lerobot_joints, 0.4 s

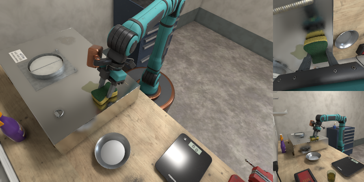R joints 29 -7 96 -6 69 17, 585 -310 1073, 27 -26 -93, 70 71 0, 45. Camera 973 -239 1583, -62 9 -78, -1 99 12
{"j1.pos": 28.5, "j2.pos": -6.5, "j3.pos": 96.4, "j4.pos": -6.3, "j5.pos": 68.8, "j6.pos": 17.5, "grip.pos": 41}

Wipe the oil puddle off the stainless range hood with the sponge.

{"j1.pos": 34.5, "j2.pos": -7.8, "j3.pos": 99.1, "j4.pos": -4.0, "j5.pos": 66.9, "j6.pos": 11.2, "grip.pos": 38}
